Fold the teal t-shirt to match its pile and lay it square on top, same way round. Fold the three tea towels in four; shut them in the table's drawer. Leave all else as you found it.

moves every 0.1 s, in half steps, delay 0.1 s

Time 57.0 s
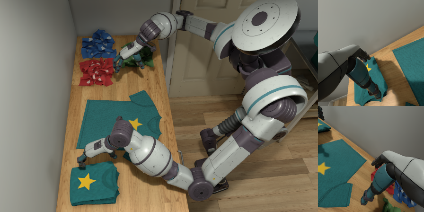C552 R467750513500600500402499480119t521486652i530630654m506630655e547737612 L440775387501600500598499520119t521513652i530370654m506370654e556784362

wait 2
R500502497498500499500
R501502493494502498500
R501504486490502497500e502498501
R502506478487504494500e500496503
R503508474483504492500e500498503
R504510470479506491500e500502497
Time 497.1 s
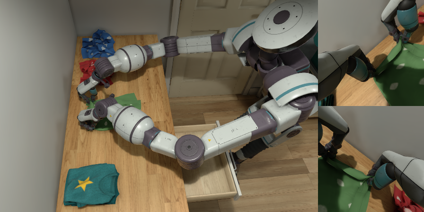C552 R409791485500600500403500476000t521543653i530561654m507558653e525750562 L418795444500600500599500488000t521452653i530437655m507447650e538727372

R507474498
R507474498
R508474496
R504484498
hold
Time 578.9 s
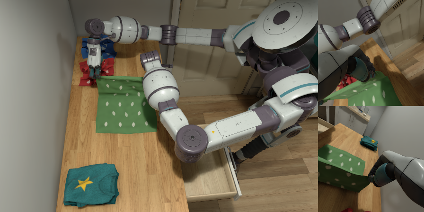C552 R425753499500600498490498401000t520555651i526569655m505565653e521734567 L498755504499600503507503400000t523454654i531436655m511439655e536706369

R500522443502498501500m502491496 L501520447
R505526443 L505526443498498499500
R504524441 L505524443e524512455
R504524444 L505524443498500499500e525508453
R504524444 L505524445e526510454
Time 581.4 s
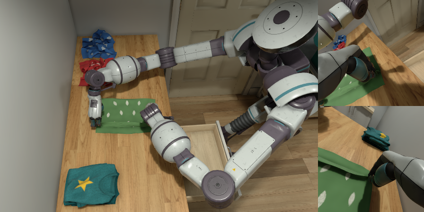C552 R428795450500600500491500400000t520555651i526569655m506565653e519752538 L502796456500600500508500400000t523454654i531436655m511439655e561727335

L502500501
hold
hold
hold
R498510499 L500512500
R500518500 L500520500
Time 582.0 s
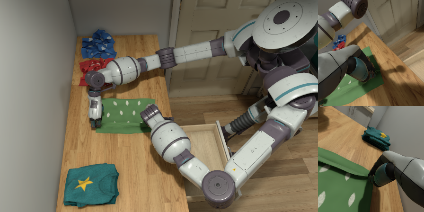C552 R428795450500600500491500400000t520555651i526569655m506565653e519752538 L502796456500600500508500400000t523454654i531436655m511439655e561727335

R500518500 L500518500
hold
hold
hold
hold
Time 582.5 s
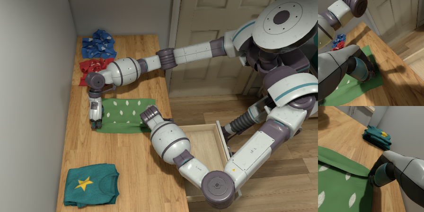C552 R428798450500600500491500400000t520555651i526569655m506565653e519753537 L502799456500600500508500400000t523454654i531436655m511439655e561728335

L500502500
hold
hold
hold
L500502500
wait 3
Rt505525488i503477490m501492496 Lt503465484i498521489m496512493
R498504499t503510495i503488495m500502499 Lt501480492i499505497m496499498
Rt500486501i502509499m500516501 Lt500505499i500487500m498481501
Rt499473502i498518500m500522501 Lt500520500i501479500m500475500
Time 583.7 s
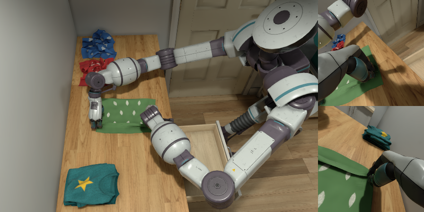C552 R428798450500600500491500400000t523555651i531569655m506566653e519753537 L502799456500600500508500400000t521453653i529434655m505438655e561728335

R500500500t500470503i499520500m500521502 Lt500525501i500479500m500479500
Rt500481502m500511501 Lt500518501i500485500m500487499
Rt500493500i500505500 Lt500506500i500494500
Lm500498500
Rt500501500i500499500 Lt500499500
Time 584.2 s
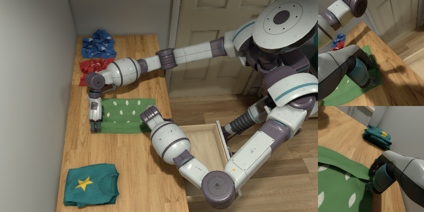C552 R428798449500600500491500400043t521526653i530590655m506590655e519753537 L502799456500600500508500400043t522474653i530411655m506411654e561728335

hold
hold
L501502498
R501502498
L500502497
R500502497
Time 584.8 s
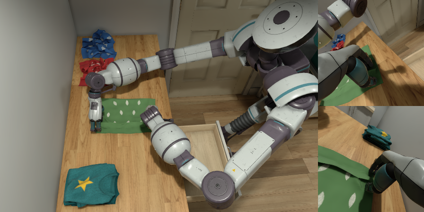C552 R428798449500600500491500400042t521527653i530589655m506590655e519753537 L502799455500600500508500400042t522473653i530410655m506411654e562729335

R498502499 L500502497
hold
R501502498 L501504498
Li500501500
R500502497
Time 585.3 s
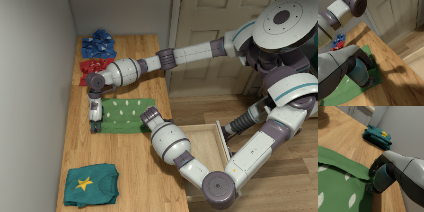C552 R428798449500600500491500400042t521527653i530589655m506590655e519753537 L502800455500600500508500400042t522473653i530410655m506411654e562729335

L500504497
Li499501500
L500502497
R500502497
hold
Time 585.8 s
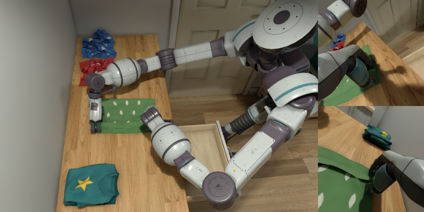C552 R428798449500600500491500400042t521527653i530589655m506590655e519753536 L502800455500600500508500400042t522473653i529411655m506411654e562729335

L498502499
Rt500500499
hold
Li501501500
hold
R500494500 L498496499
R500478500t501501501 L501480498
